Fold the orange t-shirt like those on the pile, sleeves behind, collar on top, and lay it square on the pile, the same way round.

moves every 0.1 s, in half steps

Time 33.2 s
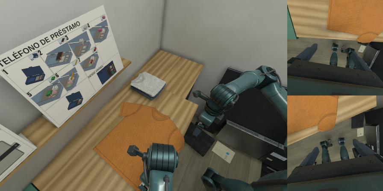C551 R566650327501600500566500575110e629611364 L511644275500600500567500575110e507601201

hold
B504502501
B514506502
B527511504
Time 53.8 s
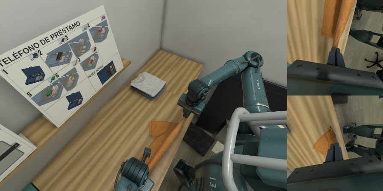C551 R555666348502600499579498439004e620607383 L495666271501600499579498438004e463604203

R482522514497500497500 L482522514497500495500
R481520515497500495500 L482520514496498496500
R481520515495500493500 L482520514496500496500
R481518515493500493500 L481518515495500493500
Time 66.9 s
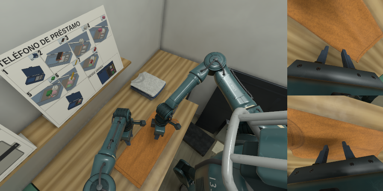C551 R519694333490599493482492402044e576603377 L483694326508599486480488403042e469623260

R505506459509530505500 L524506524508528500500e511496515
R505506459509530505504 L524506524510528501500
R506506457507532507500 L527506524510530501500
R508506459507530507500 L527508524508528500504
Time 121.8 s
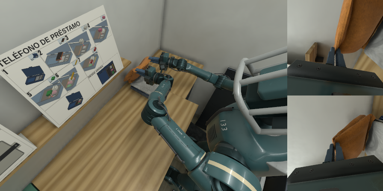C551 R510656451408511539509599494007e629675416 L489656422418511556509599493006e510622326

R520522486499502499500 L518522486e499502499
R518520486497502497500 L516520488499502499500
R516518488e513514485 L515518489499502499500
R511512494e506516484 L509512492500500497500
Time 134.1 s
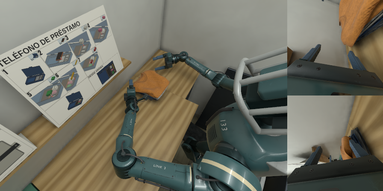C551 R520676462404523486523597503089e626672418 L481677409493523597501597477089e484639284

hold
hold
R497500500 L501502501
R494500500 L502504504
R493500499 L503506505
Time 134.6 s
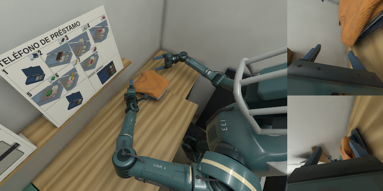C551 R519676463404523486523597503089e625672418 L481677409492523597501597477089e484640285

R490502499 L506508508
R489502498 L508508512
R487502496 L508506515
R487502494 L508504515
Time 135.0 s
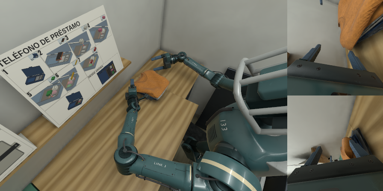C551 R516677462404523486523597503089e623672418 L483678412493522597501597478089e485641287

R487500491 L509502514
R485498489 L508498515
R485498487 L509492516
R485500484 L511492518
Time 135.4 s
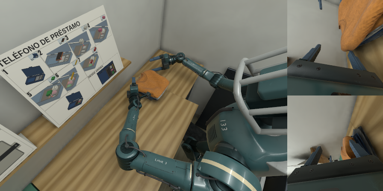C551 R513676459404523486523597503089e622672417 L485678416493523597501597477089e486640291

R485500484 L509494516
R485500484 L511496515
R486500485 L509496516
R486500485 L511496518
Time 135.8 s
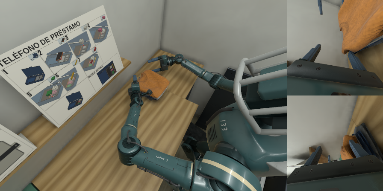C551 R510676456404523486523597503089e621673417 L487677419493523597501597477089e487639295

R486500485 L512496516
R486498485 L509496516
R486498485 L509498516
R488500487 L509500514
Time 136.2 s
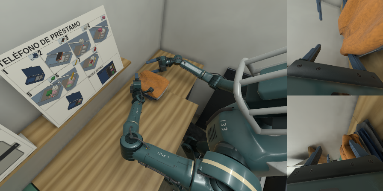C551 R507676452404523486523597503089e620674416 L489676423493523597501597477089e489638299

R489500488 L508498512
R492500491 L505498510
R495500493
L501500501
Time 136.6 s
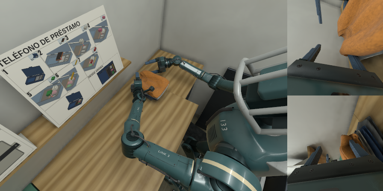C551 R506676451404523486523597503089e620674416 L490676425492523597501597477089e490638301

hold
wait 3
R501498501 L500498497
R506498503 L500498494
R509496502 L498498490
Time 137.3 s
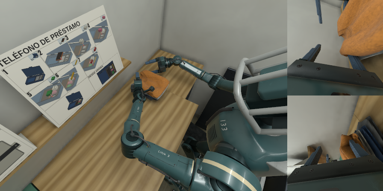C551 R506676451404523486523597503089e620674416 L490676424493523597501597477089e489637300

R513498504 L499496486e492490485
R517498505 L498494482e491488484
R522496506 L499496477e489488479
R526496507 L500498476e489490477
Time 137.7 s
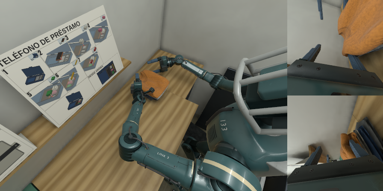C551 R510675452404523486523597503089e623674416 L490675420493523597501597477089e487635297

R529496507 L500496473e489492477
R533496508 L498496469e487490470
R539498508 L501498463e487490470
R543498509 L501498460e487490464
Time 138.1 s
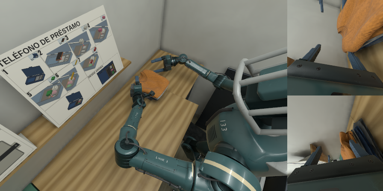C551 R518674454404523486523597503089e629674417 L490674413492523597501597477089e485633291

R543496509 L502496462e488492465
R537500509 L501498466e490496467
R527500506 L500500476e493498478
R516498503 L501500484e497498489
